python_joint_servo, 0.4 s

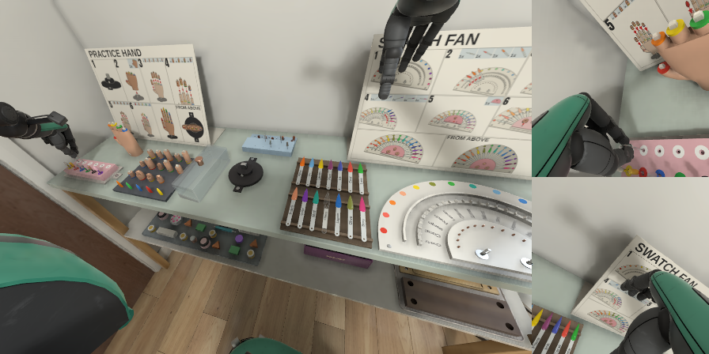R joints 111 17 -69 83 -120 97 -121, 602 4 257, 0 0 -100, 100 0 0, 96, tips 15 -12 123, 21 106 124, 4 106 125, -13 107 122, -28 104 102. L joints 38 105 -52 60 108 -32 -3, 372 836 71, -4 19 -98, -79 -61 -9, 0, tips 16 -36 125, 16 -52 126, 7 -44 70, -10 -41 61, -21 -40 55. Torso joints 162. Camera 181 37 404, 61 35 -71, 40 -91 -10
right.servo_j([1.933, 0.293, -1.203, 1.449, -2.089, 1.691, -2.110])
right.gripper.move(0.096)
right.move_thumb(0.015, -0.012, 0.123)
right.move_index(0.021, 0.106, 0.124)
right.move_middle(0.004, 0.106, 0.125)
right.move_ring(-0.013, 0.107, 0.122)
right.move_little(-0.028, 0.104, 0.102)
left.servo_j([0.660, 1.837, -0.902, 1.052, 1.881, -0.565, -0.057])
left.gripper.move(0.000)
left.move_thumb(0.016, -0.036, 0.125)
left.move_index(0.016, -0.052, 0.126)
left.move_middle(0.007, -0.044, 0.070)
left.move_ring(-0.010, -0.041, 0.061)
left.move_little(-0.021, -0.040, 0.055)
torso.move(0.162)

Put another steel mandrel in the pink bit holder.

left.servo_j([0.659, 1.829, -0.913, 1.051, 1.882, -0.552, -0.056])
left.move_thumb(0.017, -0.042, 0.123)
left.move_index(0.016, -0.053, 0.125)
